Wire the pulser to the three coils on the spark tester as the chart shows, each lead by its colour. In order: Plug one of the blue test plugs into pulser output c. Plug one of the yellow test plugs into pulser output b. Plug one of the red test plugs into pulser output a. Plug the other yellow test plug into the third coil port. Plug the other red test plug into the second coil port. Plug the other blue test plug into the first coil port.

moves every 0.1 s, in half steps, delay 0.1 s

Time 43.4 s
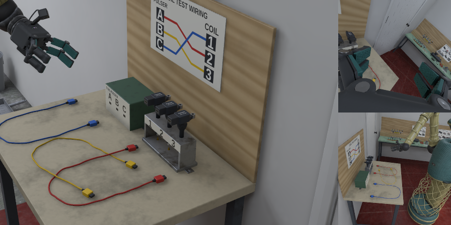C529 R433639565576542450458473413112e364521522

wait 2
R499504506502500500500
R498510514508502499500e511506506
R498518525512504500500e522508509
R497526533516504501500e528512512
R496532541520506501500e533516515
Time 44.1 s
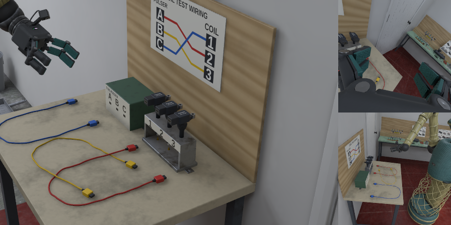C529 R432642569575545452456479412112e366522524

R493538548526508500500e539520518
R493542556530510499500e546524519
R492548562533512501500e552530522
R490554566537516502500e556534522
R487558571541520504500e562540523
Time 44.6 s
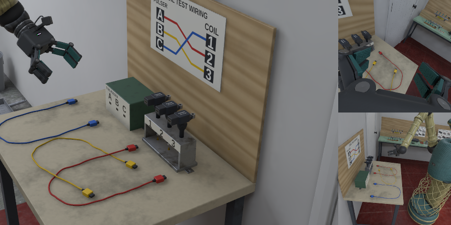C529 R430654584570558458447503415112e377528529

R485560575541524504500e567544524
R484562577543528505500e568550524
R484564579546532507500e570554521
R484562579546536509500e572558521
R484562579544540509500e572562519
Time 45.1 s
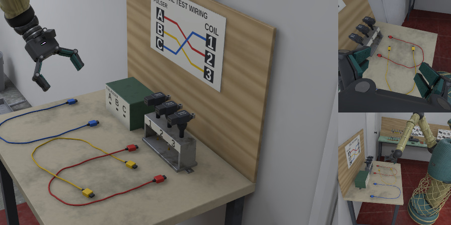C529 R426671605557576468426530440112e395541537

R486560577542544512500e572566517
R489560575542548512500e571568513
R493556570540550512500e569570511
R496556565536552513500e566572508
R500552563535554515500e562572507
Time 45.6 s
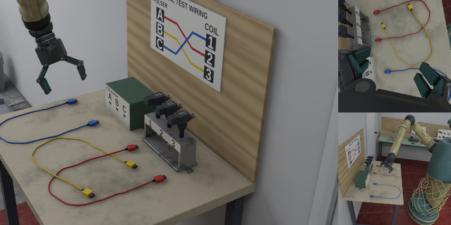C529 R423687625537590478407536492112e413560542

R505550558531554515500e559572503
R508546553528554514500e555572500
R512544549524554512500e550570496
R517540542522552513500e546566495
R518538536520548513500e541560493
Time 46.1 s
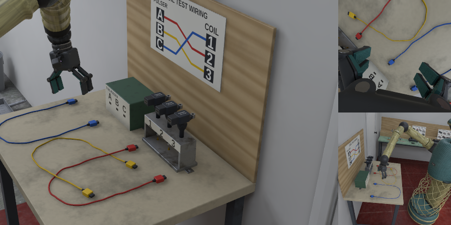C529 R425700640516598489414520547112e428579544

R521534529516546512500e537556492
R520530525512542510500e531552493
R520528521512536510500e527544492
R517524518509530509500e521536493
R514518512507524505500e517530493
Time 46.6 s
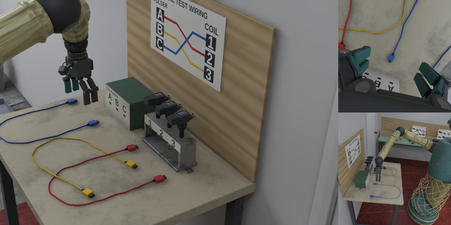C529 R431709647503600497439504579112e437594543

R511514508505518503500e513522494
R507510505503512504500
R503504504502506502500
hold
hold
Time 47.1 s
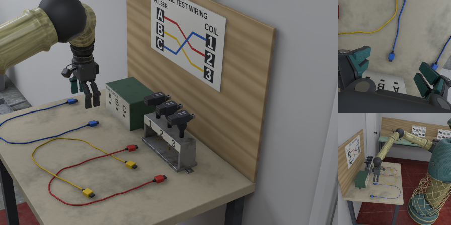C529 R433712649500600500449500586112e440599542

R505516495500500500460
R511538494500498500460
R511562494500494500460e507538507
R506574497500494500460e508550511
R502568498500496500466
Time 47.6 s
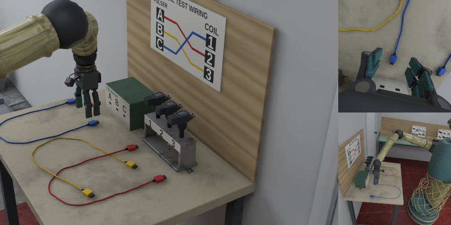C529 R435722647500600500447500585063e440604543

R500552500
R498534500
R498522500
hold
hold
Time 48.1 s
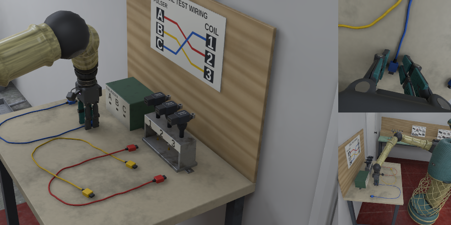C529 R435734647500600500446500584036e440612546

hold
hold
R500500500500500500464
hold
hold
hold
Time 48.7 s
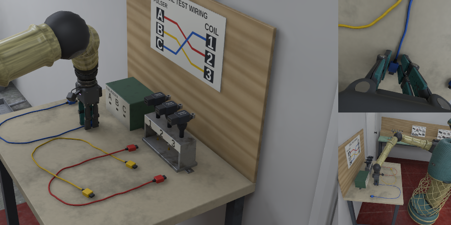C529 R435734647500600500446500584021e440612546

R498496500
R498478500
R503456495
R519442479e517468465
R539444462e528470447
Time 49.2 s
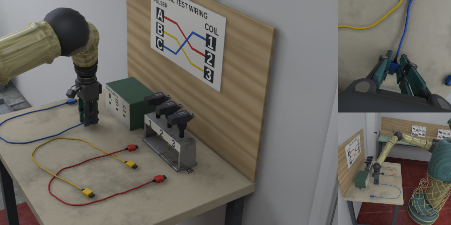C529 R436729647500600500446500584021e441608544

R559468450e532480444
R569492453e531496451
R563510474e522514470
R552514498500502500500
R536512511
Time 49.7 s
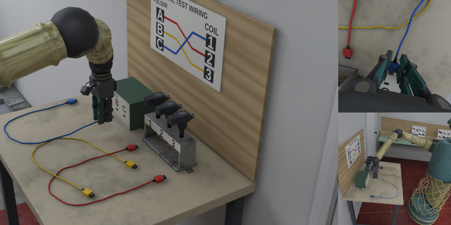C529 R451722637500600500446500584021e448605532

R522506511
R509502507
hold
hold
hold
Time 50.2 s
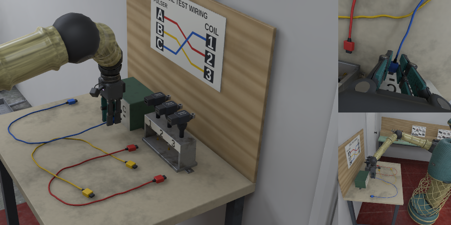C529 R456724638500600500447500585021e448609533

hold
hold
R498498500
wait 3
R501500508500498500500
R502500516
R505502517498498500500
R506500515
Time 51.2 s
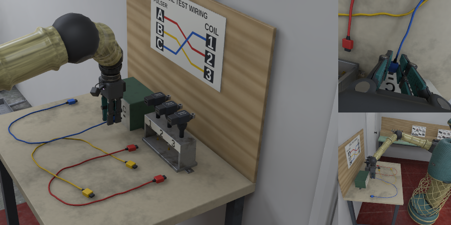C529 R457724640500600500446500584021e448609535

R510498511
R511498508
R511500508
R511500508
R511500508
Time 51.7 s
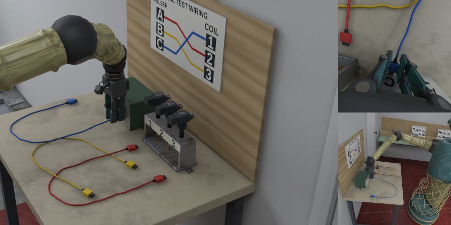C529 R459724643499600499445500584021e446611537

R514500512502500500500
R514500512
R516500512e502512500
hold
hold
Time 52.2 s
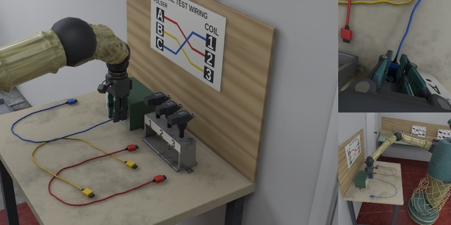C529 R462724644499600498446501584021e446614538

R503502506
R498502502
R496502501
hold
hold
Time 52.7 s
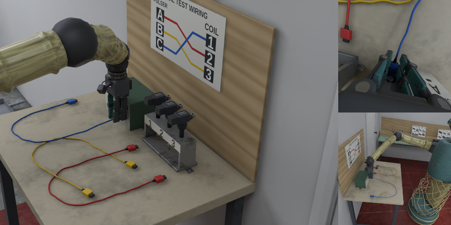C529 R462724644499600499446500584021e446613538

R498500500500500500515
hold
hold
hold
R493488497
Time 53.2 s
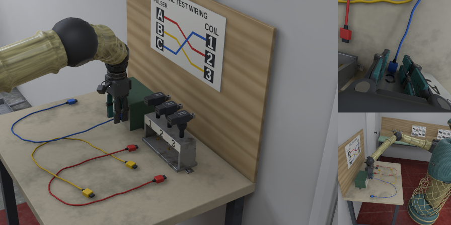C529 R461724644500600499446500584036e446613538

R486470490502500500500
R481460471507506495500
R481464442516516487500e523428426
R484472424526522484500e524416407
R487482417533526481500e514410409
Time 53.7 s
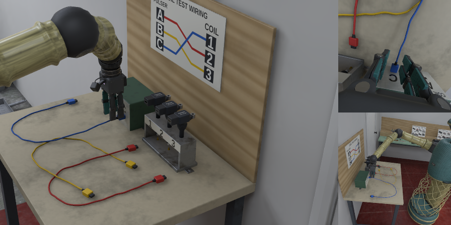C529 R458718638505600506450497587036e449602529

R488488423534528483500e502416425
R489492433530526485500e495432442
R491494441526524488500e495450454
R492496436527526490500e507472444
R493496428527528494500e526502423
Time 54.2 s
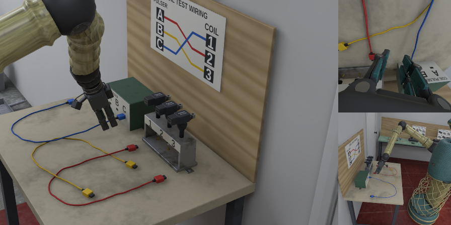C529 R454714618524592532470476592036e450582510

R490496423526530496500e541530402
R488498413521536503500e542540396
R487500407514540512500
R487500403507540519500
R487502403498540525500
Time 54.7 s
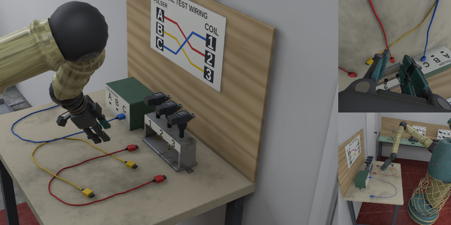C529 R451713595536584541499456590036e459588484

R487502405489538530500
R486506409481536533500
R486508413475534536500
R487510415471532537500e499502456
R487516419473528535500
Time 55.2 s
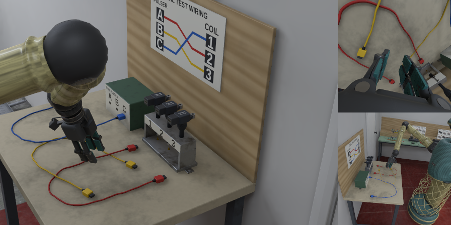C529 R447714570522595522541471587036e461588464

R489524429478524528500
R492534451483518521500
R496538472486512514500
R498534490491506507500
R500522498e506514511
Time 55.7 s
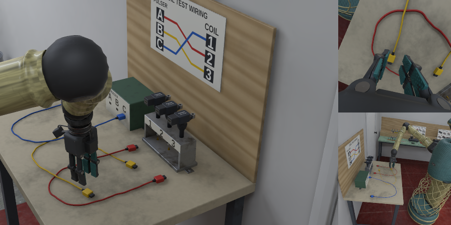C529 R445722553502600502561498579036e462593457

R498510500498502502500e505510503
hold
R500500500500500500500
hold
R498502500
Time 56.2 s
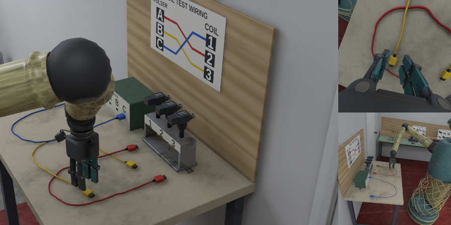C529 R445725553500600500562500578036e463595459

R496512503
R496524503500502500500
R496530501
R496530499
R496522501
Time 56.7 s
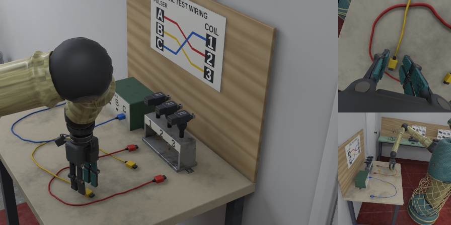C529 R444730553500600500563500578036e463596462

R496514503
Re502508500
R500500500
hold
hold
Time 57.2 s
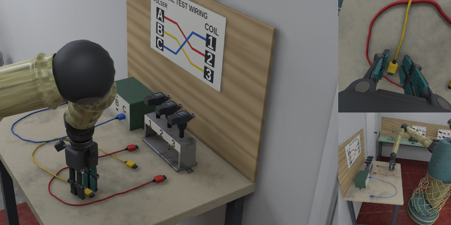C529 R444734553500600500563500578036e464598464

R498498500500500500464
R498498500
hold
hold
R500494502
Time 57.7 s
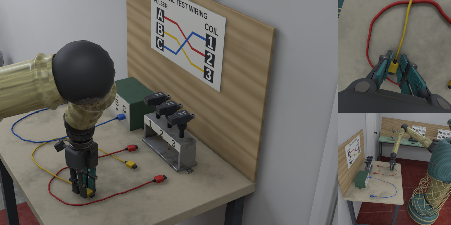C529 R444733553500600500563500578021e464598464

R498474502502498498500
R498454510503496495500
R498450537510488486500e491472506
R499456569517480477500e491472532
R500468587524474470500e492476550
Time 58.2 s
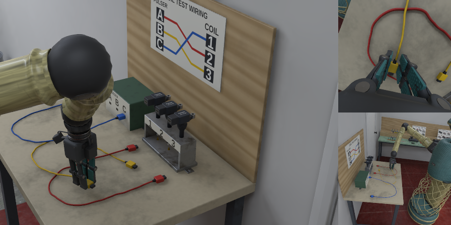C529 R444725557505600504559494580021e462593462

R498478593527470465500e494484554
R498482593529468465500e497498555
R499486595527466465500e500508553
R499486599521462466500e498510563
R498490602511460470500e503526558
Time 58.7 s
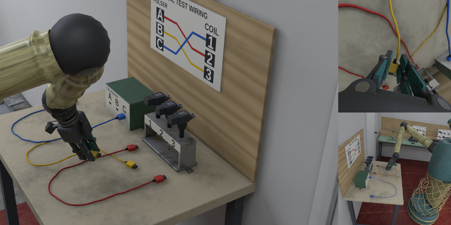C529 R444719582529591531528461588021e461590478

R496490606503458477500e498522565
R496492604493458483500e479490586
R498494604482458491500e458458608
R497496598475462498500
R497494583472468504500
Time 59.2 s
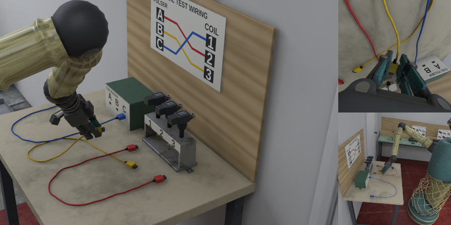C529 R444717610530586541485461591021e456588501

R499494569473474508500
R500494563473476510500
R500500565472476513500e487532559
R500504567472478515500e497556557
R501506571472478515500e497572561
